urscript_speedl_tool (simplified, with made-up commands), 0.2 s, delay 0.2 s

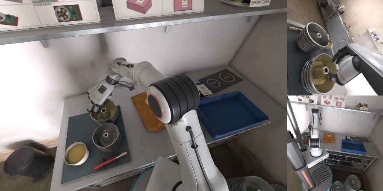R -268 611 418, -35 93 11, -56 -11 -82, 53, tips 22 29 176, 34 104 178, 9 103 178, -14 58 93, -31 55 84. Base. Head 26 50. Camera 1645, 0 77 64, 100 0 0

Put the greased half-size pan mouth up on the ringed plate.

speedl(in_tool([-0.005, 0.004, 0.006, 0.00, 0.00, 0.00]), a=5)
rq_move(155)
set_thumb([0.000, 0.000, 0.000])
set_index([0.000, 0.000, 0.000])
set_middle([0.000, 0.000, 0.000])
set_ring([0.000, 0.000, 0.000])
set_little([0.000, 0.000, 0.000])
set_base([0.001, -0.001, 0.00])
set_head([0.00, 0.00])
